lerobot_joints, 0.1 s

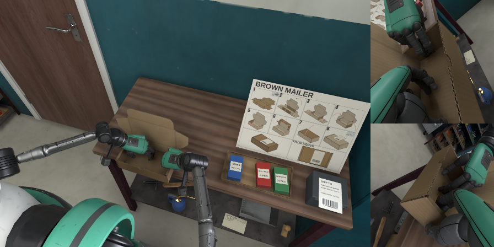R joints 14 41 -27 97 71 -59 -80, 447 -176 807, 34 0 -94, 0 100 0, 6, tips 14 43 123, 23 65 124, 6 64 124, -10 44 54, -22 42 51. L joints 32 21 -55 88 46 -52 -32, 454 -31 799, 18 3 -98, -28 96 -2, 51, tips 16 -10 125, 24 -77 126, 7 -76 126, -10 -40 66, -21 -39 59. Torso joints 325. Base. Camera -8 -388 1737, 58 21 -79, 33 -95 -1
{"right_j1.pos": 13.6, "right_j2.pos": 40.5, "right_j3.pos": -26.9, "right_j4.pos": 97.3, "right_j5.pos": 70.9, "right_j6.pos": -58.7, "right_j7.pos": -80.5, "right_grip.pos": 7, "right_thumb_x.pos": 14.2, "right_thumb_y.pos": 43.1, "right_thumb_z.pos": 123.4, "right_index_x.pos": 22.5, "right_index_y.pos": 65.3, "right_index_z.pos": 124.3, "right_middle_x.pos": 6.2, "right_middle_y.pos": 63.9, "right_middle_z.pos": 123.5, "right_ring_x.pos": -9.8, "right_ring_y.pos": 43.7, "right_ring_z.pos": 54.5, "right_little_x.pos": -21.9, "right_little_y.pos": 41.8, "right_little_z.pos": 51.0, "left_j1.pos": 32.5, "left_j2.pos": 20.9, "left_j3.pos": -54.7, "left_j4.pos": 88.3, "left_j5.pos": 45.7, "left_j6.pos": -52.3, "left_j7.pos": -32.0, "left_grip.pos": 53, "left_thumb_x.pos": 15.8, "left_thumb_y.pos": -10.3, "left_thumb_z.pos": 125.0, "left_index_x.pos": 24.3, "left_index_y.pos": -77.2, "left_index_z.pos": 125.6, "left_middle_x.pos": 6.5, "left_middle_y.pos": -76.0, "left_middle_z.pos": 125.5, "left_ring_x.pos": -9.7, "left_ring_y.pos": -40.2, "left_ring_z.pos": 65.8, "left_little_x.pos": -21.2, "left_little_y.pos": -39.1, "left_little_z.pos": 59.2, "t1.pos": 324.8, "forward.pos": 0.0, "left.pos": 0.0, "turn_left.pos": 0.0}

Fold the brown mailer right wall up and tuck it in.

{"right_j1.pos": 14.6, "right_j2.pos": 39.8, "right_j3.pos": -27.5, "right_j4.pos": 95.5, "right_j5.pos": 71.0, "right_j6.pos": -59.4, "right_j7.pos": -80.7, "right_grip.pos": 6, "right_thumb_x.pos": 14.2, "right_thumb_y.pos": 42.1, "right_thumb_z.pos": 123.4, "right_index_x.pos": 22.5, "right_index_y.pos": 64.7, "right_index_z.pos": 124.2, "right_middle_x.pos": 6.2, "right_middle_y.pos": 64.9, "right_middle_z.pos": 123.5, "right_ring_x.pos": -10.0, "right_ring_y.pos": 42.8, "right_ring_z.pos": 55.5, "right_little_x.pos": -21.2, "right_little_y.pos": 41.0, "right_little_z.pos": 51.4, "left_j1.pos": 32.2, "left_j2.pos": 20.6, "left_j3.pos": -55.0, "left_j4.pos": 85.9, "left_j5.pos": 46.6, "left_j6.pos": -50.8, "left_j7.pos": -33.8, "left_grip.pos": 37, "left_thumb_x.pos": 16.8, "left_thumb_y.pos": -22.3, "left_thumb_z.pos": 124.0, "left_index_x.pos": 24.3, "left_index_y.pos": -77.1, "left_index_z.pos": 126.5, "left_middle_x.pos": 6.5, "left_middle_y.pos": -76.2, "left_middle_z.pos": 125.6, "left_ring_x.pos": -9.7, "left_ring_y.pos": -40.3, "left_ring_z.pos": 65.7, "left_little_x.pos": -21.0, "left_little_y.pos": -39.2, "left_little_z.pos": 59.2, "t1.pos": 323.9, "forward.pos": 0.1, "left.pos": -0.1, "turn_left.pos": 0.0}
